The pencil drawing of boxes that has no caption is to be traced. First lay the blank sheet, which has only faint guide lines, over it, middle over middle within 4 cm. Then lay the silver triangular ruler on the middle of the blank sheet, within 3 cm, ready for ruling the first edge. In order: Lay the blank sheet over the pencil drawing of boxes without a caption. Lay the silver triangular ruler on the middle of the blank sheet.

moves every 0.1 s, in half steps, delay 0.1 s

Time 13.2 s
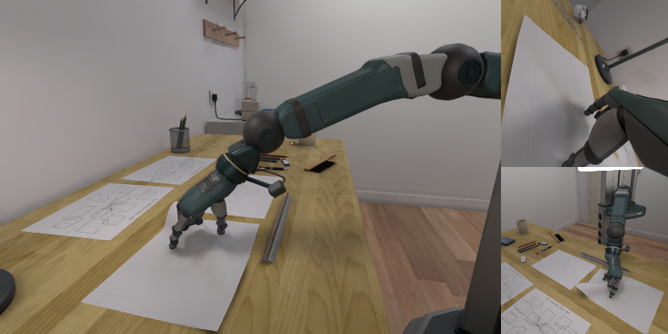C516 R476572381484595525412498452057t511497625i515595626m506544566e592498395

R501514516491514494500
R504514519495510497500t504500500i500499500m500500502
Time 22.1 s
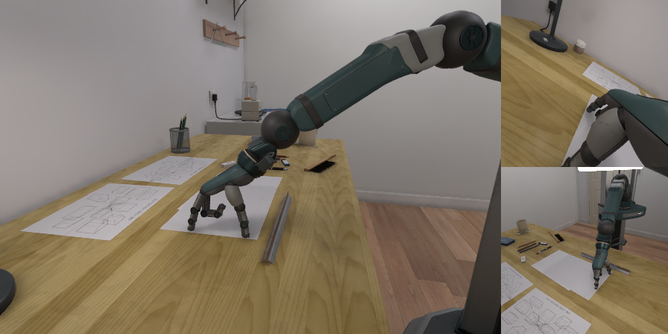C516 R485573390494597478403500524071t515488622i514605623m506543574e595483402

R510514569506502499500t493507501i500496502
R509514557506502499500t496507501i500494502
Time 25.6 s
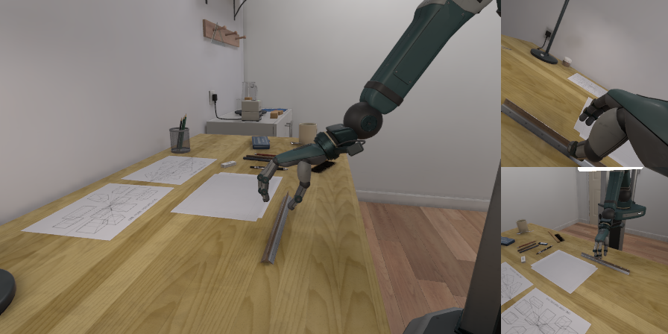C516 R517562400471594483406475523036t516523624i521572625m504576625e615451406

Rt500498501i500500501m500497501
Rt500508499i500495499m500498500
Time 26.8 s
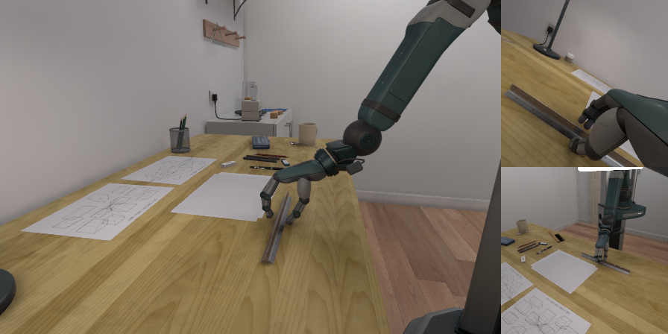C516 R517571400472594482406476523029t515525624i521569625m504569625e610457406

hold
Rt500504500i500495500m500494500
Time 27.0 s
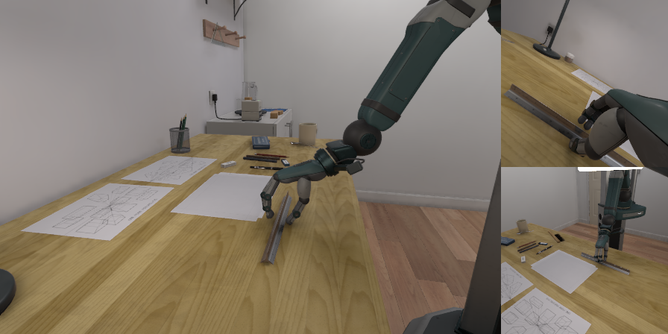C516 R517571400472594482406476523026t516526624i521567626m504566626e610457406

Rt499505500i500493500m500494500
Rt499505500i500493500m500494500
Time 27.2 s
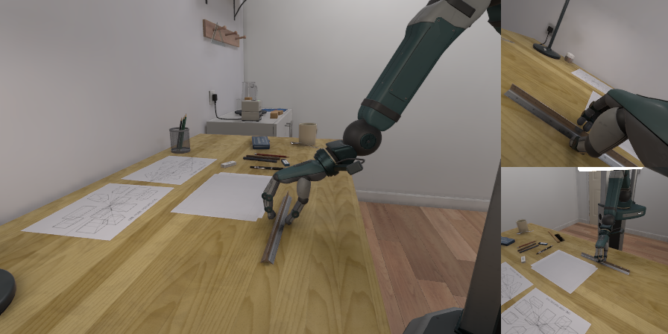C516 R517571400472594482406476523020t516529624i521564626m504563626e610457406

Ri500493500m500494500
Rt500505500i500493500m500494500
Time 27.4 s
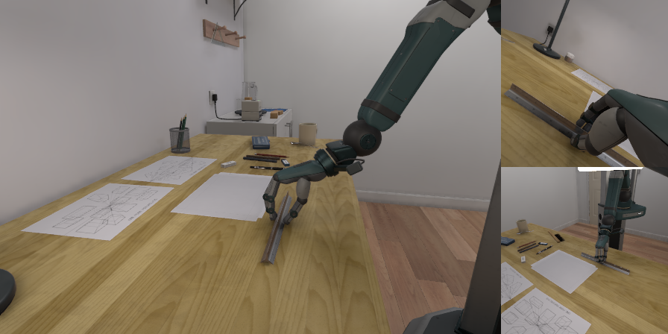C516 R517571400472594482406476523012t515532625i521560626m504559626e610457406

Rt500505500i500493500m500494500
Rt500505500i500494500m500494500
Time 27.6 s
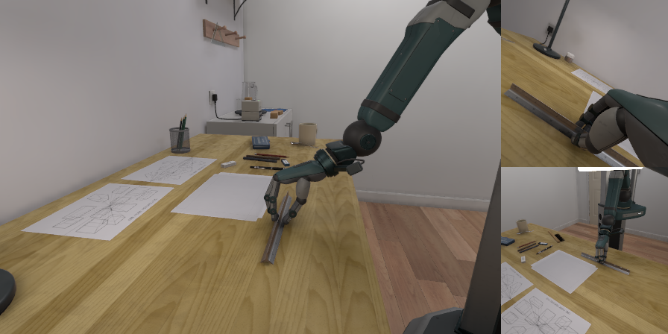C516 R517571400472594482406476523007t516534625i521556626m504556626e610457406

Rt500504499i500496498m500498499
Rt500509497i499493497m500497498
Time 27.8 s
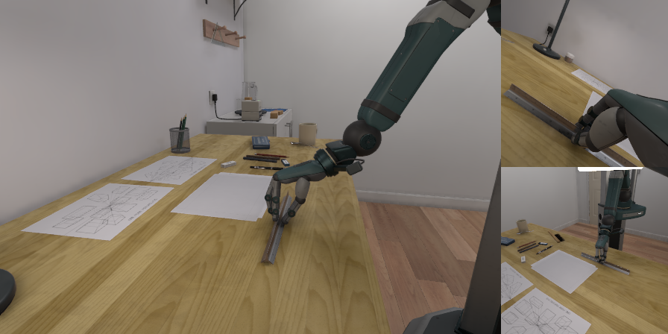C516 R517571400471594482406476523004t516534625i521553627m504554627e610457406

Rt500508497i500495497
Ri500496498
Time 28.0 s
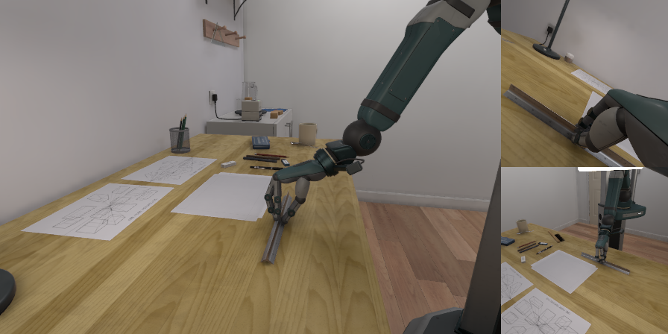C516 R517571400471594482406476523002t515535625i521551626m504554626e610457406

Rt500506498i500498498
hold
hold
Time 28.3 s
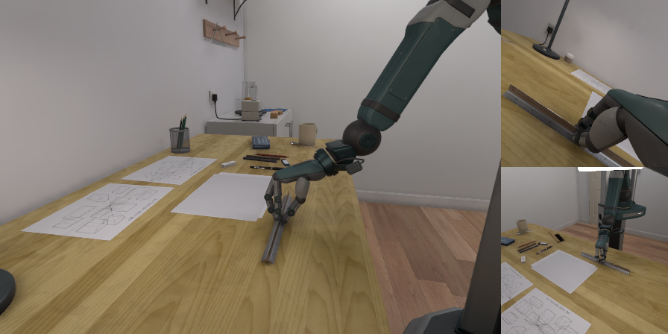C516 R517571400471594482406476523002t516535624i521550625m504554626e610457406

R502492498
R502478500
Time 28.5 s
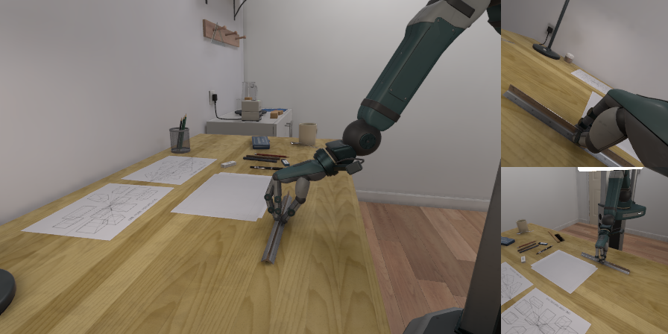C516 R517571400472594482406476523002t515535624i521550625m504554626e610457406

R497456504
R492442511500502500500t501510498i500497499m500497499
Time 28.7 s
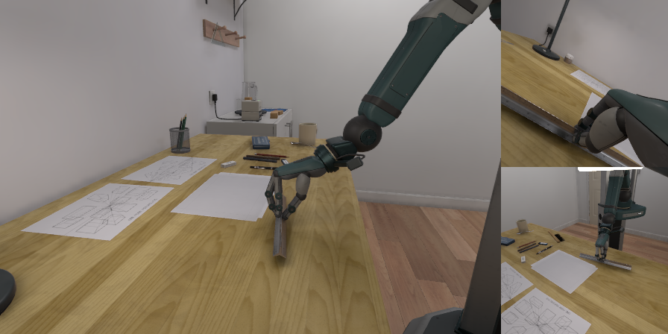C516 R517568400472594482406476523001t515535624i521549625m504553625e611455406

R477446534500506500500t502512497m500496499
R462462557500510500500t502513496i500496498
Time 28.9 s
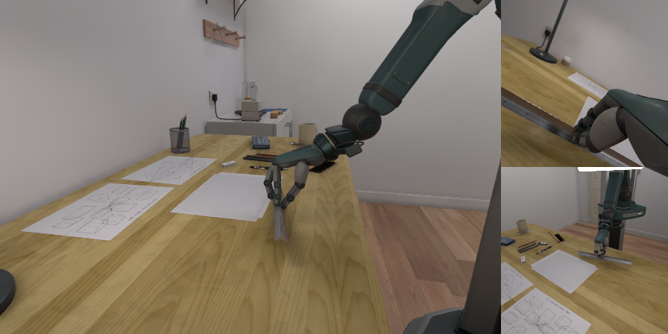C516 R516561402472594483406476524000t515535625i521548625m504553625e614452407

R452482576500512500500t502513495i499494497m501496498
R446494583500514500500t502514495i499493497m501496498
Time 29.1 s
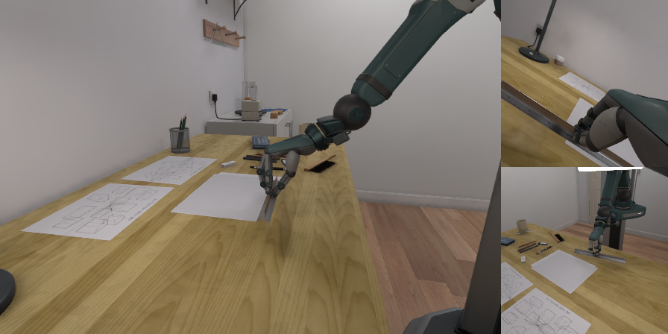C516 R511558409471594484407476528000t515538624i521547625m504551625e615451409

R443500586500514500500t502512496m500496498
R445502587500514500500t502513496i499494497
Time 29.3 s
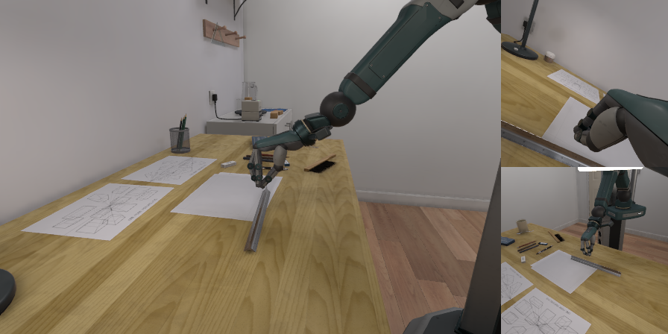C516 R505557418470594485409476533000t514540623i521546624m504549624e613454412

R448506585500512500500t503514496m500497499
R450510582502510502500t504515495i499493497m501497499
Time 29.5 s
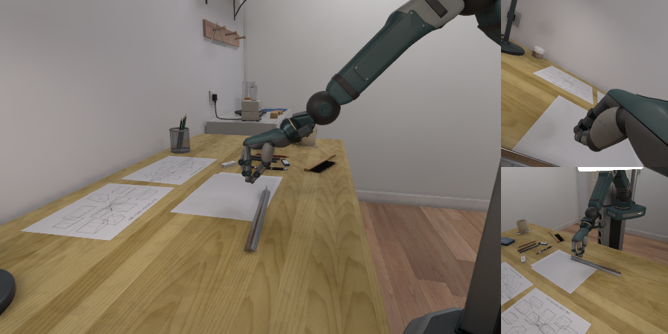C516 R499558427470594487410477537000t513540623i520546624m504548624e610458416

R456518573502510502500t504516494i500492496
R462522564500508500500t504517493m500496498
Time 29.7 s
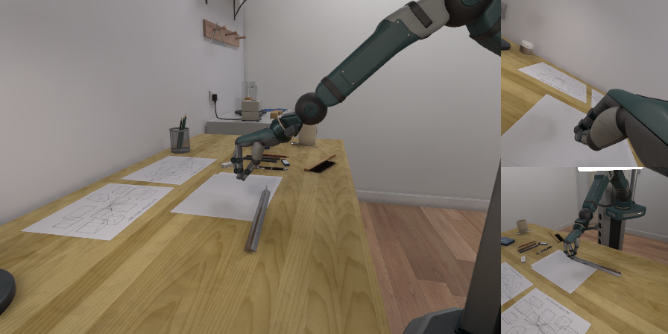C516 R494559435469594488412476541000t513540624i520546624m504548624e606463419

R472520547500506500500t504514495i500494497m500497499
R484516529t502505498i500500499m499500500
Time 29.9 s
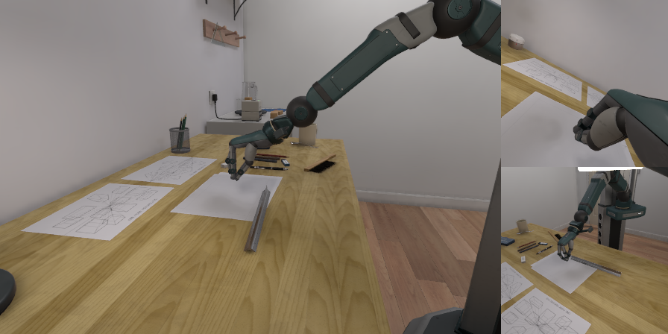C516 R490562441469595489413477543000t513542623i522547625m504548624e604468422

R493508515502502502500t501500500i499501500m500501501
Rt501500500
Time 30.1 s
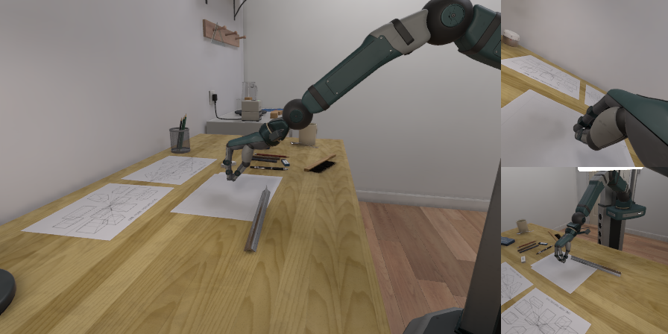C516 R488563444469594489413477544000t514542623i522549625m504549625e602471423

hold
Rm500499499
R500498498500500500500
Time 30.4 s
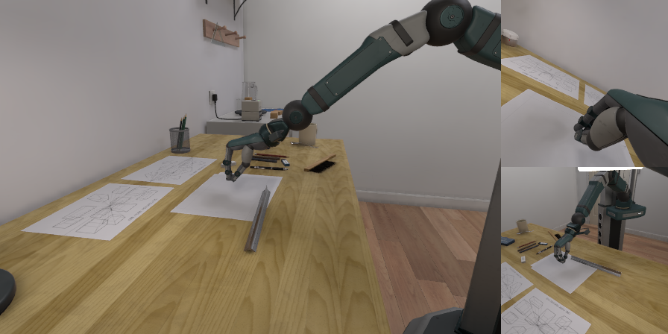C516 R488563444468594490413476544000t514541623i521550625m504550625e602472424

R506496489500498500500t501500500i500501500m500501500
R513494478502496498500t501496500i500506500m500506500
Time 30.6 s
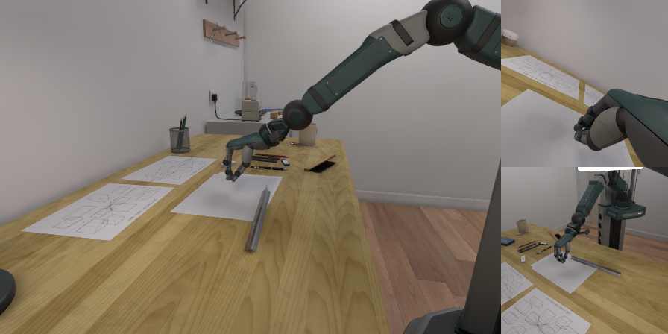C516 R488563444468594489413476544000t514541623i521550625m504549625e602472424

R521490459504492499500t501491501i501511501m500511501
R528490443507488497500t501494501i500508501m500508501
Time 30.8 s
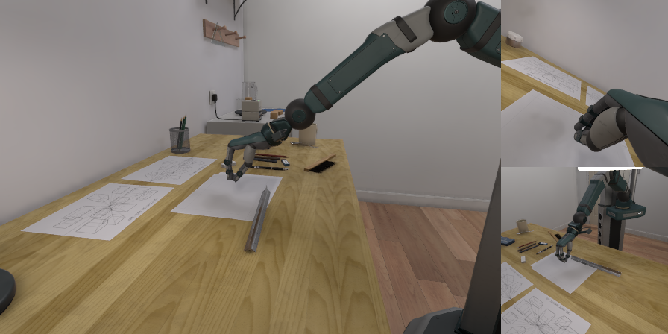C516 R490562441469595490412476542000t514539623i521553625m504553625e603470423

R535490432507484497500t500490500i500512500m500511500
R538492426507484497500t501496500i499505499m500505499
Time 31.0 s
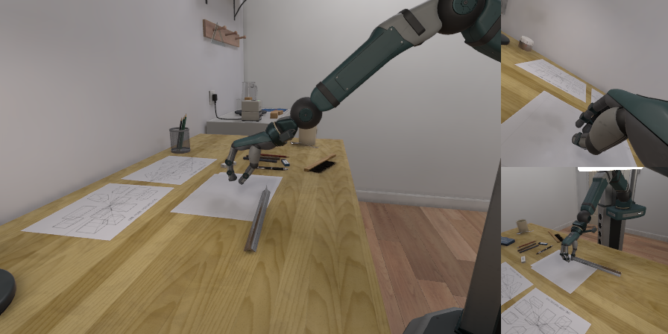C516 R494561434470595491410475536011t515534624i522560626m504559626e604466420

R539498422507482497500t501492500i500507499m500508500
R539504422507482495500
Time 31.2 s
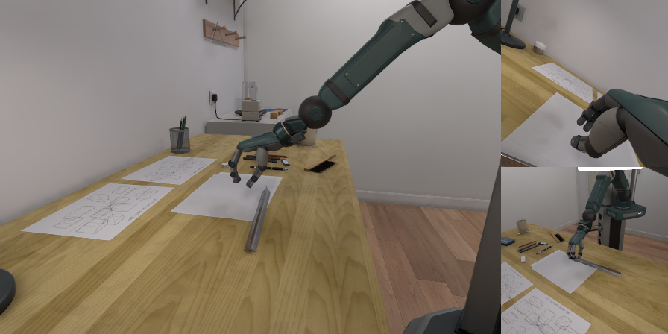C516 R498561426471595491408475530019t515530624i521564625m504564625e607462417

R535508428507484497500t500496500
R532510435506484499500
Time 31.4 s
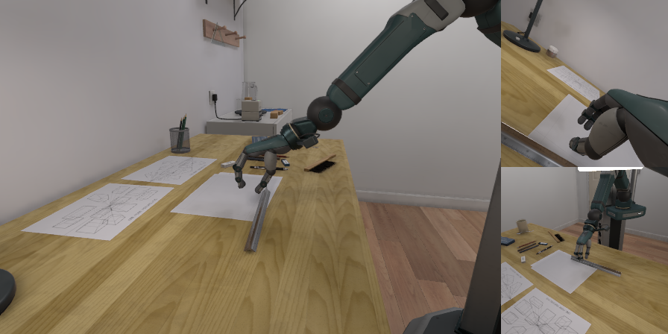C516 R502561418473596492406476523027t515526624i521568625m504568625e608459414

R525510450504488499500
R515506466502492498500
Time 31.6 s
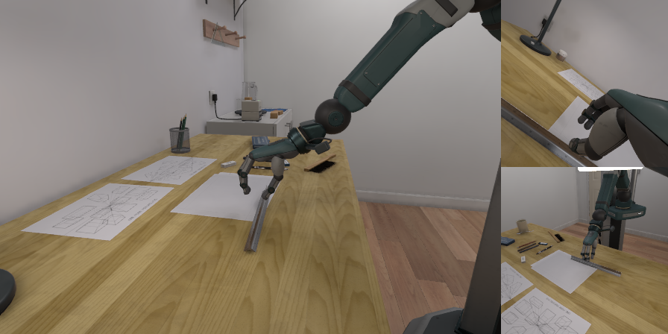C516 R505562412473596493405475517028t515525624i521568625m504568625e609458411

R508504481
hold
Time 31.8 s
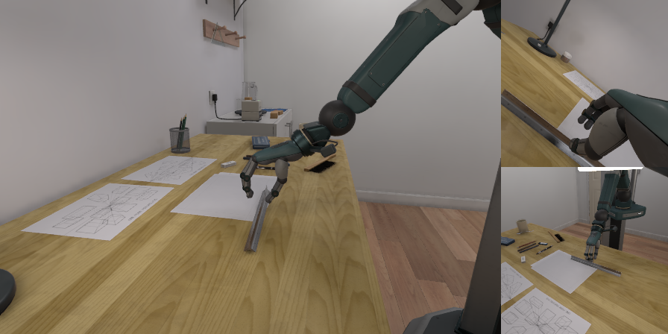C516 R507563409474596493404475515028t515525624i521568625m504569625e610457410

hold
hold
R498508500
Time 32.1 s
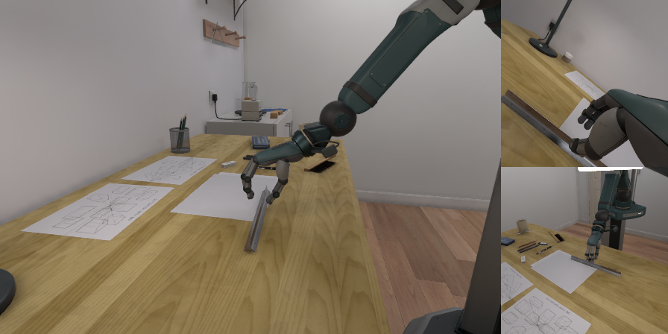C516 R507563409474596493404475515028t515525624i521568625m504569625e610457409

R498518500
R498526498500500498500
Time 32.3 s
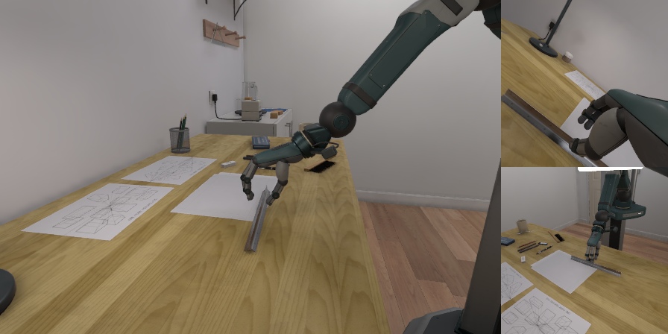C516 R507564409474596493404475515028t515525624i521568625m504569625e610457409

R500530498
R500528500
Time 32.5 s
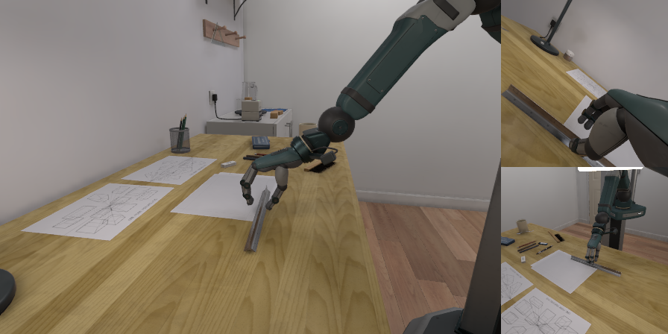C516 R507567409475597493404476515028t515525624i521568625m504569625e608459409

R500522502
hold
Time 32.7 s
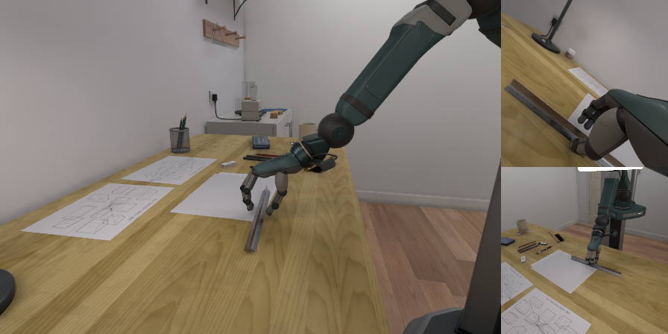C516 R507570409475597493404476515028t515525624i521568625m504569625e607461409

hold
R500502500
Rt500504501i500496501m500495500
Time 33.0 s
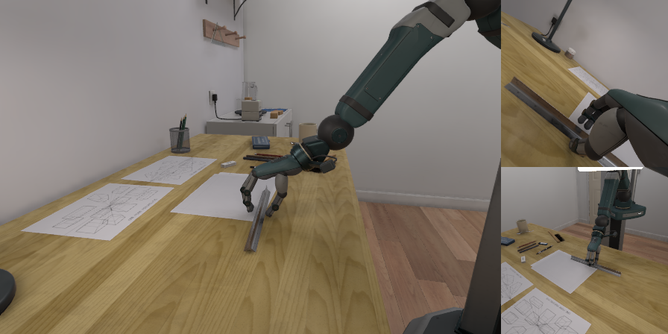C516 R507571409475597493404476515028t515525624i521568625m504569625e606461409

hold
Rt500505500i500495500m500494500
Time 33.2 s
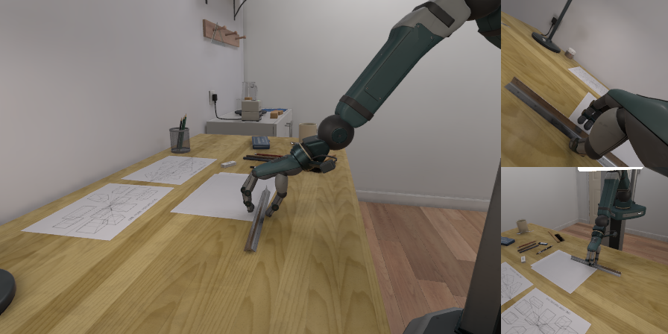C516 R507571409475597493404476515025t515527625i521566626m504566626e606461409

Rt500506500i500493500m500494500
Ri500493500m500494500
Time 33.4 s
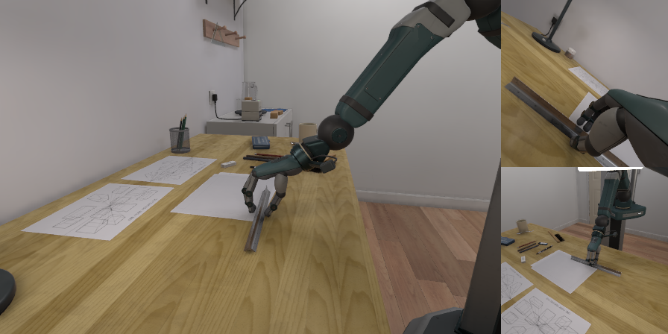C516 R507571409475597493404476515018t516530625i521563626m504563626e606461409

Rt499505500i500494500m500494500
Rt499505500i500493500m500494500
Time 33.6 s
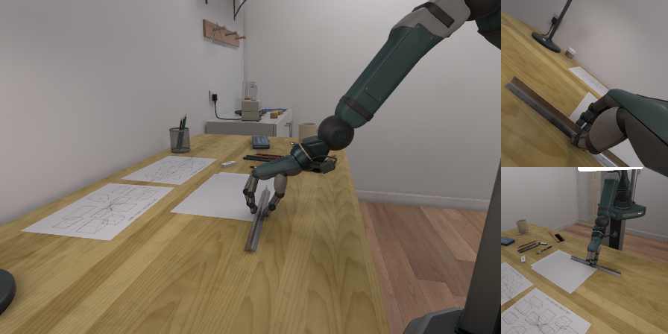C516 R507571409475597493404476515011t516533625i522559626m504559626e606462409

Rt500506500i500493500m500494500
Rt500506499i500494499m500494499
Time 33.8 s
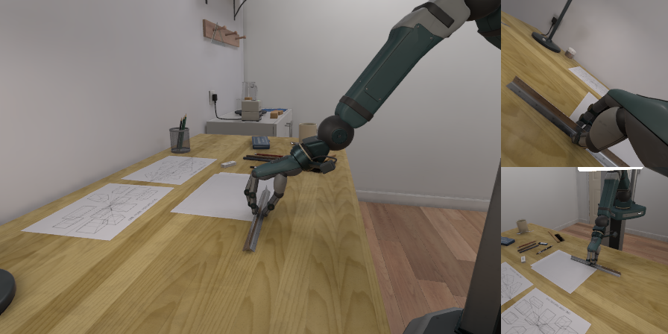C516 R507571409475597493404476515005t515535625i522555626m504555626e606462409

Rt500503499m501498499
Rt501509497i499492497m501497498
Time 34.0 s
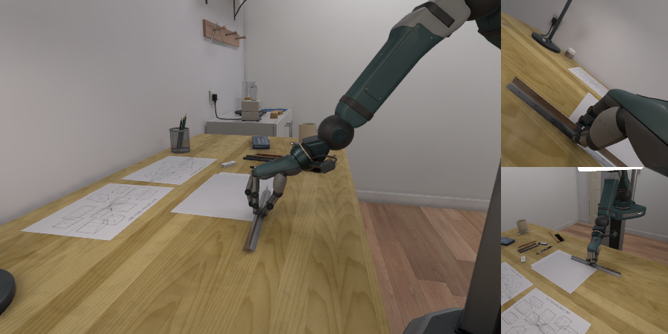C516 R507571409475597493404476515003t515536625i522553626m503554626e606461409

Rt501516494i498488495m501495497
Rt502520492i498486494m500493496
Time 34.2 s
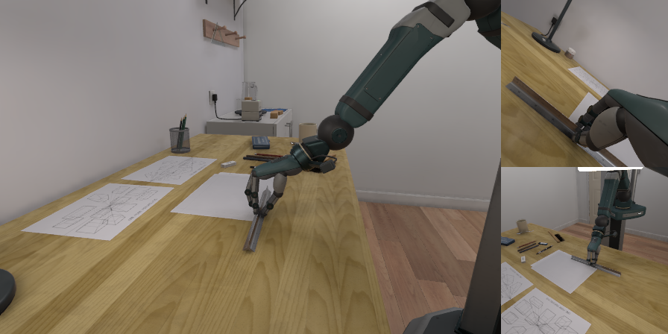C516 R507571409475597493404476515001t515537625i522553626m504554626e606461409

Rt501514495i499490496m500495497
Rt501507498i499494498m500497499
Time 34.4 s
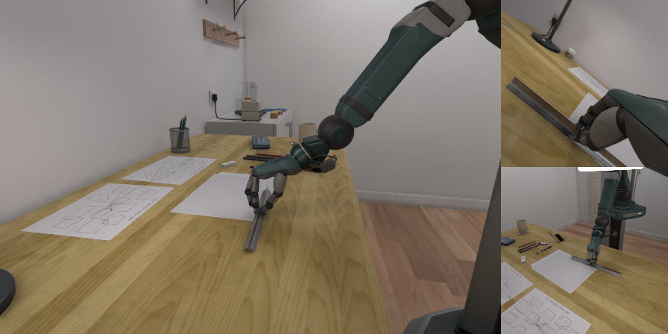C516 R507571409475597493404476515000t515539624i521552626m504554625e606461409

Rt501505499i499495498
Ri499494498
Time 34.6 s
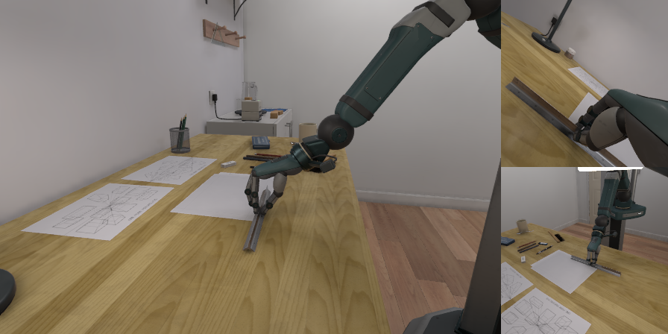C516 R507571409475597493404476515000t515539624i521553626m504554625e606461409

hold
hold
R500492498
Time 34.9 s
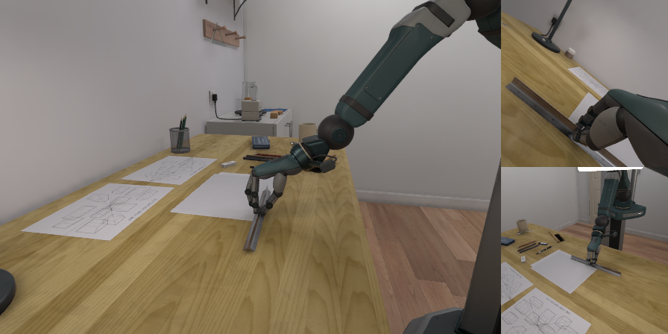C516 R507571409475597493404476515000t515538624i521553626m504553626e606461409

R500476500
R498456502t501507498
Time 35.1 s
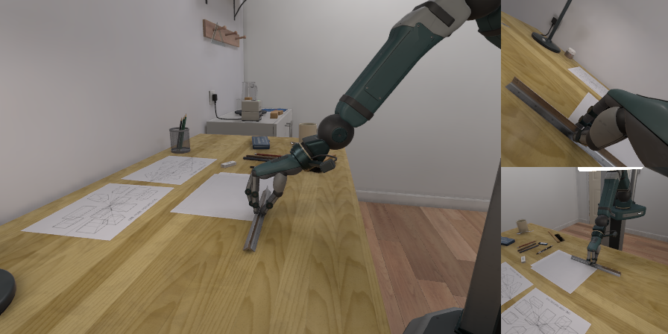C516 R507570409475597493404476515000t515538625i521552626m504553626e607461409

R494444509t501508497i500493497
R483448533500506500500t501511497i499492497m500496499
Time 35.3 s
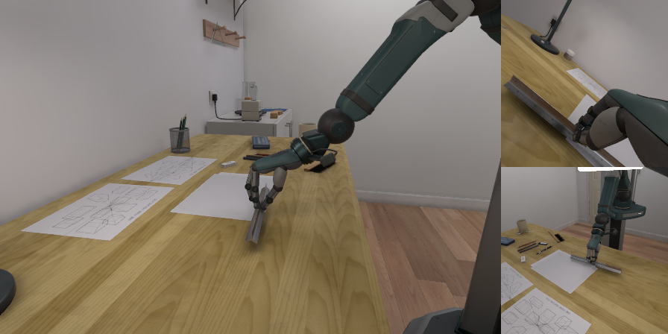C516 R506566409475597493404476515000t515538625i521552626m504553625e609459409

R470460557500510500500
R460478573500512500500t501513496i499491497m500495498
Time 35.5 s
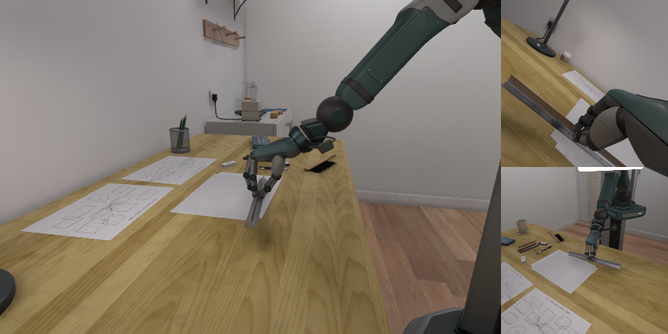C516 R505560412475597494404476516000t515538624i521551626m504553626e610456410

R456492583500512500500
R456502585500512500500t502514495i499489496m501495497
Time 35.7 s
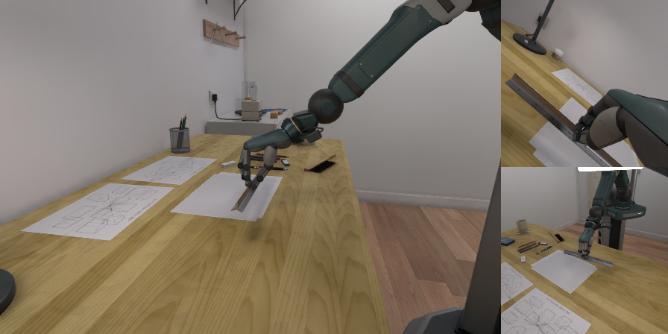C516 R501557420475597495405477521000t515538625i521552626m504552626e610458413

R456508585500512502500t502515494i499489495
R462516576502510502500t502516494i499488495
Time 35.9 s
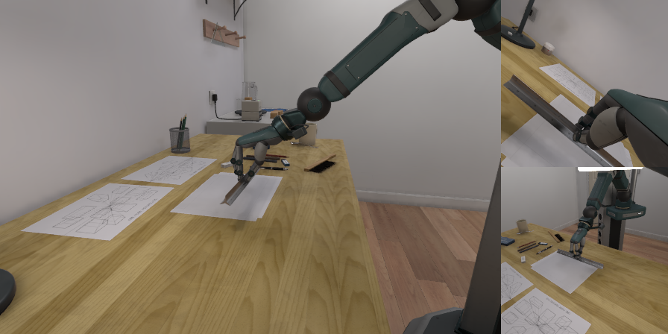C516 R496558429475597496406477525000t515538625i521551626m504552626e607461417

R469524563502508500500t502517493m500495497
R479522545500506500500t502518493i498488495m500494497
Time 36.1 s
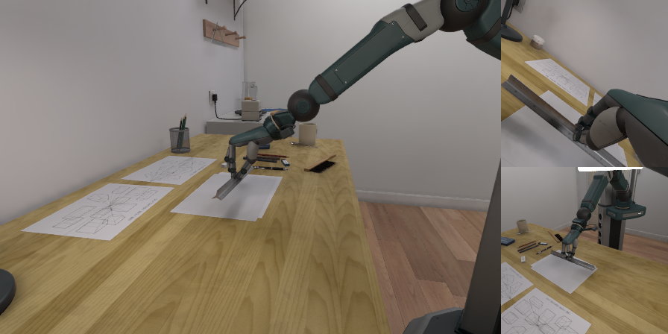C516 R491559437475597497407476529000t515538624i522551626m505552626e604466420

R488516530500504502500
R495508515
